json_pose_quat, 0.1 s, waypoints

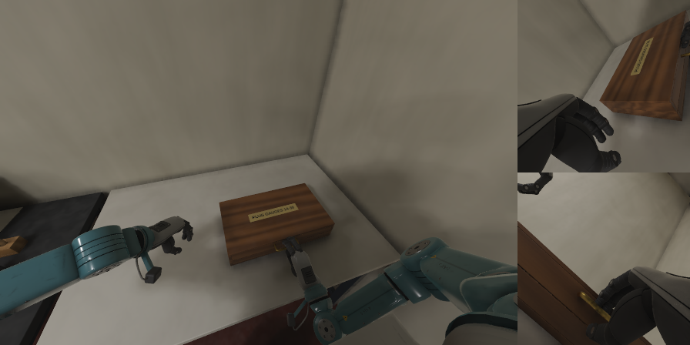R 372 -210 858, 86 -1 -50, 50 -1 86, 23, tips 15 28 124, 24 66 125, 7 66 125. L 440 110 953, 7 -5 -100, -81 58 -9, 23, tips 15 -28 124, 24 -66 126, 6 -66 125. Base. Camera 127 -26 1440, 73 -23 -64, -31 -95 0
{"right": {"position": [0.372, -0.210, 0.858], "rotation": [0.354, 0.618, 0.609, 0.350], "gripper": 0.023, "thumb": [0.015, 0.028, 0.124], "index": [0.024, 0.066, 0.125], "middle": [0.007, 0.066, 0.125]}, "left": {"position": [0.440, 0.110, 0.953], "rotation": [0.021, -0.457, 0.889, -0.039], "gripper": 0.023, "thumb": [0.015, -0.028, 0.124], "index": [0.024, -0.066, 0.126], "middle": [0.006, -0.066, 0.125]}, "base": [0.000, 0.000, 0.000]}

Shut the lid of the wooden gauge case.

{"right": {"position": [0.377, -0.209, 0.859], "rotation": [0.355, 0.618, 0.608, 0.351], "gripper": 0.028, "thumb": [0.015, 0.027, 0.124], "index": [0.024, 0.071, 0.126], "middle": [0.007, 0.071, 0.126]}, "left": {"position": [0.441, 0.110, 0.953], "rotation": [0.019, -0.454, 0.890, -0.039], "thumb": [0.015, -0.027, 0.125]}}
